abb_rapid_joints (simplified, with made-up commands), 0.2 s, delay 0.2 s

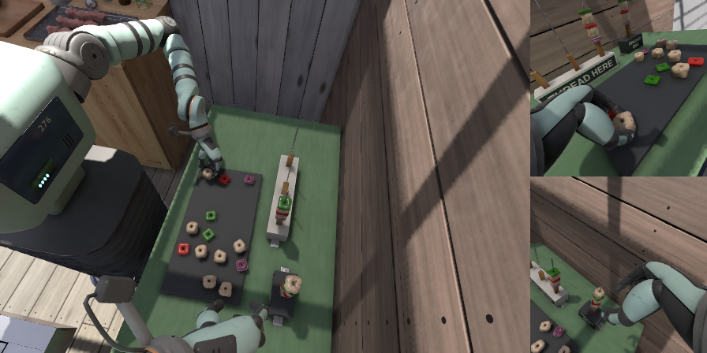R joints 93 80 -59 98 -97 74 -160, 545 -210 373, -8 41 -91, 98 18 0, 19, tips 13 17 104, 13 62 105, 5 36 62. L joints 24 75 -47 134 55 -42 72, 354 164 43, -15 -43 -89, -94 33 0, 13, tips 12 -21 104, 13 -57 105, 5 -36 57. Torso joints 236. Base. Camera 566 -229 751, -4 51 -86, 98 17 6
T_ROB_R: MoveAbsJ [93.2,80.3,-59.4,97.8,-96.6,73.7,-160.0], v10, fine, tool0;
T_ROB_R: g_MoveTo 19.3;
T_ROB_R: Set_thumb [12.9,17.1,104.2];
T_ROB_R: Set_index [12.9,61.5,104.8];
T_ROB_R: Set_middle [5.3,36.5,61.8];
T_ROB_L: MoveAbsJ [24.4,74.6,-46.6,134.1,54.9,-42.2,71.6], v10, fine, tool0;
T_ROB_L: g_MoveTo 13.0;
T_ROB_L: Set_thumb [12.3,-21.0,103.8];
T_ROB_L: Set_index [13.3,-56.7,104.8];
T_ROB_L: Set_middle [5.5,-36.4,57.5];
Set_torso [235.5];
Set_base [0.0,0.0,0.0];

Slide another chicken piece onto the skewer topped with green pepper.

T_ROB_R: MoveAbsJ [93.2,80.2,-59.5,97.7,-96.7,73.7,-160.0], v10, fine, tool0;
T_ROB_R: g_MoveTo 19.5;
T_ROB_R: Set_thumb [13.0,16.9,104.2];
T_ROB_R: Set_index [13.0,61.1,104.8];
T_ROB_R: Set_middle [5.3,36.4,61.1];
T_ROB_L: MoveAbsJ [36.5,79.6,-43.7,133.6,70.6,-47.3,74.6], v300, fine, tool0;
T_ROB_L: g_MoveTo 0.0;
T_ROB_L: Set_thumb [14.8,-39.8,98.8];
T_ROB_L: Set_index [15.5,-37.8,98.9];
T_ROB_L: Set_middle [5.5,-36.4,53.8];
Set_base [0.0,-0.1,0.0];
